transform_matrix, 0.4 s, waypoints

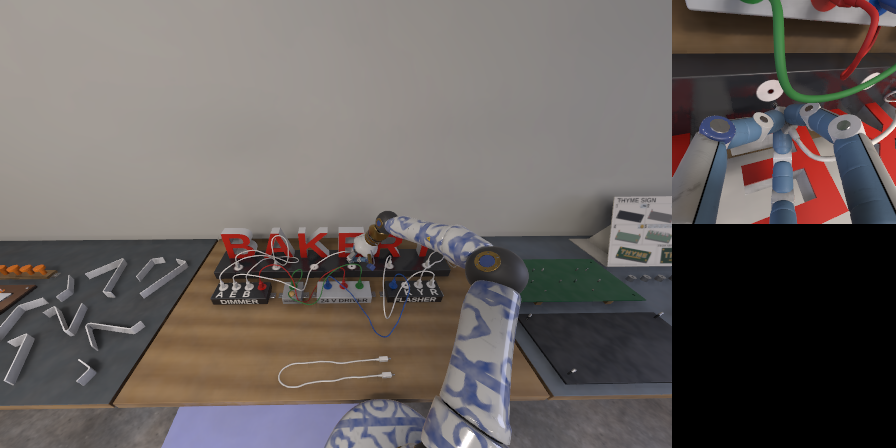R 673 67 95, 30 36 -88, 33 83 45, 5, tips 0 -8 144, 11 2 146, -11 5 145. Base. Camera 28 149 717, 82 -2 -58, -2 -100 0
matrix: -0.897 0.326 0.297 0.673 0.422 0.832 0.360 0.067 -0.130 0.448 -0.885 0.095; gripper: 0.005; thumb: 0.000 -0.008 0.144; index: 0.011 0.002 0.146; middle: -0.011 0.005 0.145
base: 0.000 0.000 0.000

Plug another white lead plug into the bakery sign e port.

matrix: -0.849 0.335 0.409 0.676 0.509 0.726 0.463 0.064 -0.142 0.601 -0.786 0.088; gripper: 0.000; thumb: 0.000 0.002 0.138; index: -0.012 -0.005 0.132; middle: 0.009 -0.005 0.133
